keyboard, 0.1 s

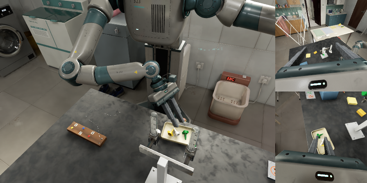R 129 635 469, 41 78 -48, -76 0 -65, 25. L 333 124 403, -71 43 -56, -66 -13 74, 128. Camera 1505, -5 68 73, 100 7 0

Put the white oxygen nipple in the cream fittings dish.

R> a5 r17 w6 k1 l1 z40
